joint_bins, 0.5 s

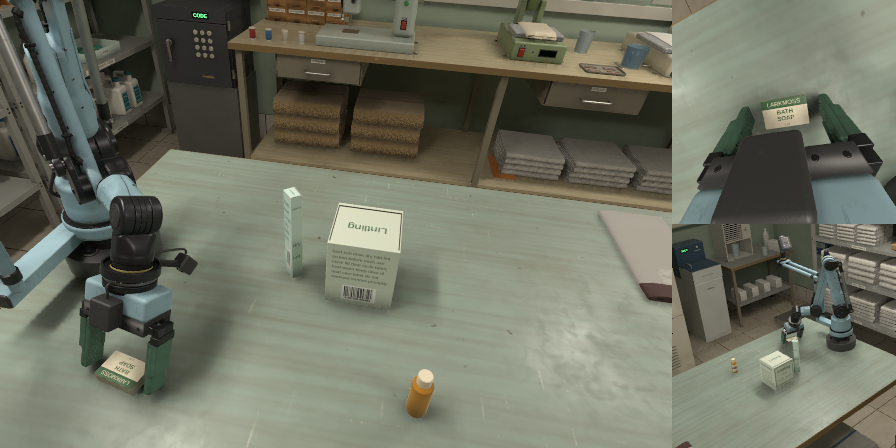R joints 39 12 163 -22 79 65, 156 -229 880, -9 -40 -91, -98 21 0, 94. Camera 469 -513 1386, -10 79 -60, 99 17 5

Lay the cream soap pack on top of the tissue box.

128 128 128 128 128 128 149
